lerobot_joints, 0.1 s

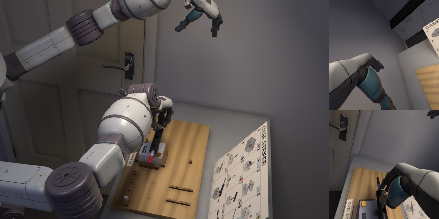R joints 146 35 -101 102 88 -53 31, 783 23 166, 3 2 -100, 76 65 4, 18, tips 21 39 153, 34 77 155, 9 77 155. L joints 149 12 -67 38 53 -105 9, 939 194 477, -16 34 -93, -99 -4 15, 119, tips 21 14 152, 30 -130 154, 6 -130 154. Torso joints 294. Base. Camera 548 -1090 1157, 17 76 -63, 98 -17 6
{"right_j1.pos": 146.4, "right_j2.pos": 35.1, "right_j3.pos": -101.2, "right_j4.pos": 101.9, "right_j5.pos": 87.7, "right_j6.pos": -52.8, "right_j7.pos": 31.2, "right_grip.pos": 15, "right_thumb_x.pos": 20.8, "right_thumb_y.pos": 38.8, "right_thumb_z.pos": 152.7, "right_index_x.pos": 33.5, "right_index_y.pos": 77.2, "right_index_z.pos": 154.8, "right_middle_x.pos": 9.4, "right_middle_y.pos": 77.2, "right_middle_z.pos": 154.8, "left_j1.pos": 149.3, "left_j2.pos": 11.7, "left_j3.pos": -66.5, "left_j4.pos": 37.5, "left_j5.pos": 52.6, "left_j6.pos": -105.2, "left_j7.pos": 9.2, "left_grip.pos": 100, "left_thumb_x.pos": 21.4, "left_thumb_y.pos": 13.5, "left_thumb_z.pos": 151.9, "left_index_x.pos": 29.9, "left_index_y.pos": -129.6, "left_index_z.pos": 153.6, "left_middle_x.pos": 5.8, "left_middle_y.pos": -130.1, "left_middle_z.pos": 154.5, "t1.pos": 294.2, "forward.pos": 0.0, "left.pos": 0.0, "turn_left.pos": 0.0}

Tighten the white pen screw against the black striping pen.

{"right_j1.pos": 142.4, "right_j2.pos": 35.8, "right_j3.pos": -96.8, "right_j4.pos": 98.4, "right_j5.pos": 97.5, "right_j6.pos": -52.2, "right_j7.pos": 10.6, "right_grip.pos": 15, "right_thumb_x.pos": 20.9, "right_thumb_y.pos": 38.4, "right_thumb_z.pos": 152.7, "right_index_x.pos": 33.8, "right_index_y.pos": 77.6, "right_index_z.pos": 154.8, "right_middle_x.pos": 9.3, "right_middle_y.pos": 77.0, "right_middle_z.pos": 154.9, "left_j1.pos": 149.3, "left_j2.pos": 11.7, "left_j3.pos": -66.5, "left_j4.pos": 37.6, "left_j5.pos": 52.7, "left_j6.pos": -105.3, "left_j7.pos": 9.2, "left_grip.pos": 100, "left_thumb_x.pos": 21.4, "left_thumb_y.pos": 13.5, "left_thumb_z.pos": 151.9, "left_index_x.pos": 29.9, "left_index_y.pos": -129.6, "left_index_z.pos": 153.6, "left_middle_x.pos": 5.8, "left_middle_y.pos": -130.1, "left_middle_z.pos": 154.5, "t1.pos": 294.1, "forward.pos": 0.0, "left.pos": 0.0, "turn_left.pos": 0.0}
